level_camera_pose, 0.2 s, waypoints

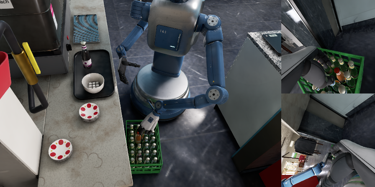R -5 1186 1183, 76 -7 -65, -57 41 -71, 136, tips 21 -16 175, 30 148 177, 6 149 178, -18 150 173, -40 147 146. L 99 1486 840, -16 99 7, 57 4 82, 41, tips 21 -35 177, 34 -97 178, 9 -97 178, -14 -57 94, -30 -55 84. Camera 1726, 4 77 63, 100 -5 0
R499796546576493435443541429136t500500500i500500500m500500500r500500500l500500500 L525872460484599507557504582041t500500500i500500500m500500500r500500500l500500500

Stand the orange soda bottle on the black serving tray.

R499797546575493435442541429136 L524875460484598506557505582040
